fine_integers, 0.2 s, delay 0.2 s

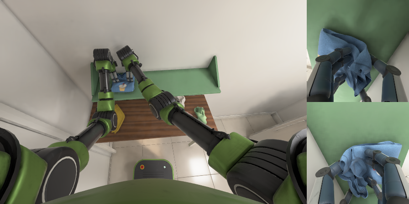R 691 168 1212, -9 6 -99, -100 -5 8, 31, tips 0 -25 146, 12 24 146, -12 23 147. L 682 270 1212, -7 -8 -99, 97 24 -9, 32, tips 0 26 145, 12 -23 146, -12 -23 147. Base. Camera 106 2 1830, 52 0 -85, 0 -100 0
69053,16782,121194,22589,-21516,-1601,3142,0,-2529,14555,1151,2352,14632,-1151,2294,14663,68181,26965,121212,-19282,-24629,1665,3212,0,2606,14518,1152,-2343,14634,-1152,-2288,14653,0,0,0

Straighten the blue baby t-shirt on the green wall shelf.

69759,16883,121192,22810,-21699,-1301,3771,0,-2835,14541,1152,2727,14664,-1152,2707,14641,68847,26998,121202,-19484,-24850,1355,3686,0,2638,14467,1152,-2533,14577,-1152,-2562,14590,-1,0,0
